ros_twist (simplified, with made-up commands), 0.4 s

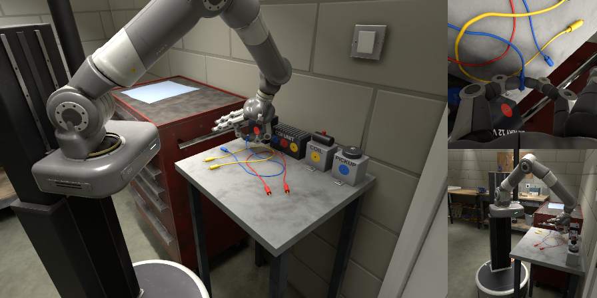R 382 403 893, -36 3 -93, -93 -9 35, 5, tips 0 -16 157, 30 126 155, 0 12 159, -30 126 155. Base. Camera 535 -512 1356, -23 85 -47, 97 23 -5

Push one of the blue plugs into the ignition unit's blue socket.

twist: {linear: {x: 0.085, y: -0.027, z: 0.003}, angular: {x: 0.04, y: 0.35, z: -1.03}}
gripper: {position: 0.000}
thumb: {thumb_x: 0.000, thumb_y: 0.000, thumb_z: 0.000}
index: {index_x: 0.000, index_y: 0.000, index_z: 0.000}
middle: {middle_x: 0.000, middle_y: 0.000, middle_z: 0.000}
ring: {ring_x: 0.000, ring_y: 0.000, ring_z: 0.000}
cmd_vel: {linear: {x: 0.000, y: 0.000}, angular: {z: 0.000}}
